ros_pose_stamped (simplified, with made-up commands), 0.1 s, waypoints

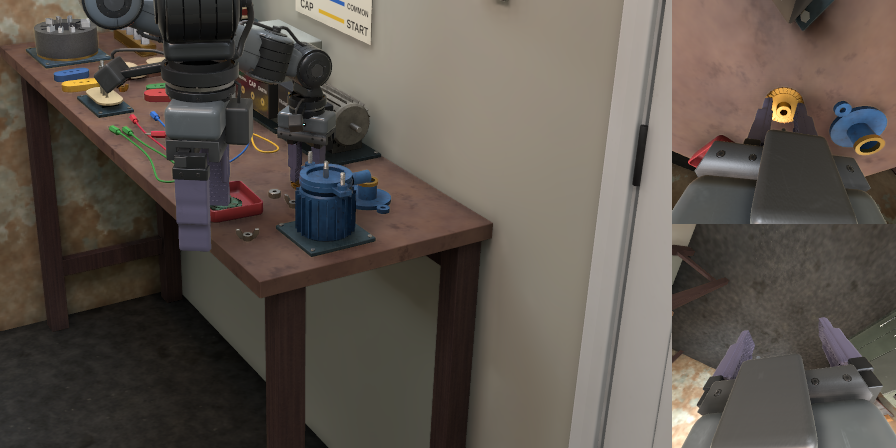R 363 -552 1175, 0 0 -100, 0 -100 0, 94. L 369 361 840, 0 0 -100, 95 -30 0, 32. Base. Camera 557 -1520 1622, -6 90 -42, 100 8 1
right_pose: {position: {x: 0.3630, y: -0.5522, z: 1.1749}, orientation: {x: 1.000, y: 0.000, z: 0.000, w: 0.000}}
right_gripper: {position: 0.0940}
left_pose: {position: {x: 0.3694, y: 0.3612, z: 0.8401}, orientation: {x: 0.806, y: 0.592, z: -0.001, w: 0.001}}
left_gripper: {position: 0.0324}
base: {forward: 0.0000, left: 0.0000, turn_left: 0.000}

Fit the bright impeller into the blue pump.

right_pose: {position: {x: 0.3629, y: -0.5521, z: 1.1748}, orientation: {x: 1.000, y: 0.000, z: 0.000, w: 0.000}}
left_pose: {position: {x: 0.3689, y: 0.3604, z: 0.8399}, orientation: {x: 0.806, y: 0.592, z: -0.001, w: 0.001}}
left_gripper: {position: 0.0004}
base: {forward: 0.0000, left: -0.0002, turn_left: -0.001}
